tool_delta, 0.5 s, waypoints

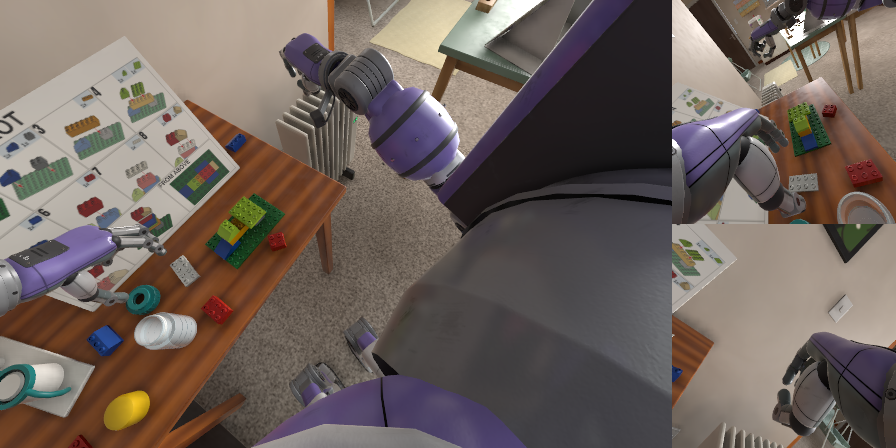R -83 375 504, -27 82 50, -59 -55 59, 1, tips 17 35 106, 18 59 108, 6 44 74, -10 40 66. L -317 404 96, 8 100 -1, -39 3 -92, 68, tips 15 -5 124, 24 -89 126, 6 -88 126, -10 -40 66. Base. Head -40 66. Camera 538, 0 91 41, 100 0 0

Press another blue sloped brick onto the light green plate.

R500500500500500500500t500500500i500500500m500500501r500500500 L465570510500496431501t500500500i500500500m500499500r500500500 B500500500
